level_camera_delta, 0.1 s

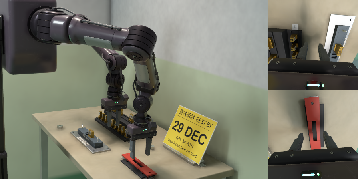R 51 600 1369, 0 100 0, -86 0 -50, 58. L -69 575 1636, 0 100 -1, -87 -1 -49, 30. Base. Camera 1513, 1 24 97, 100 -5 0

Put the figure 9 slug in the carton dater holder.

R499500500 L546505514500500500500 B500500500
